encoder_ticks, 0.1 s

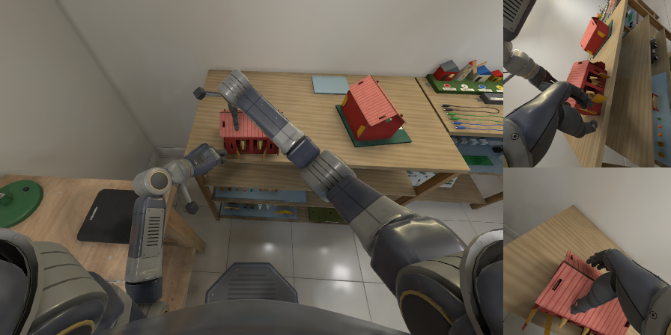R joints -12 59 -40 55 7 -75 46, 646 53 993, 4 -1 -100, 100 -1 4, 92, tips 15 -7 125, 21 100 126, 4 100 125, -12 101 122, -28 100 104. L joints -35 -6 38 111 44 -59 -72, 470 122 945, 51 -6 -86, -48 81 -34, 30, tips 15 -24 125, 24 -67 126, 7 -70 125, -10 -40 66, -21 -39 60. Torso joints 662. Base. Head 0 58. Camera 102 1 1509, 53 0 -85, 0 -100 0
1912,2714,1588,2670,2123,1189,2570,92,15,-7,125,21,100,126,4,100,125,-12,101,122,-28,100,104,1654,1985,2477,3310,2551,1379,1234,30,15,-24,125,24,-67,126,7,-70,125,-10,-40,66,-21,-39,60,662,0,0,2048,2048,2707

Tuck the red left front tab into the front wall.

1912,2701,1586,2662,2115,1209,2577,92,15,-6,125,21,101,126,4,101,125,-12,100,122,-28,100,104,1677,2078,2515,3290,2533,1228,1121,20,15,-28,125,24,-62,126,7,-65,125,-10,-40,66,-21,-39,60,662,0,0,2048,2049,2707
